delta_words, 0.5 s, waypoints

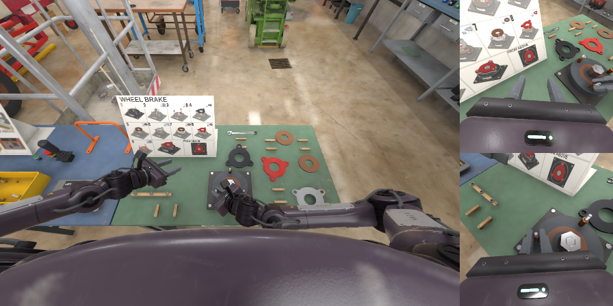R -55 634 219, -52 67 53, 71 0 70, 13. L -228 571 307, 50 59 64, 79 0 -62, 46. Base. Head 0 57. Camera 708, 0 84 54, 100 0 0

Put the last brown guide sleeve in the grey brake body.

R down 4 tipaway 0 open 19 L right 0 tipaway 0 B500500500
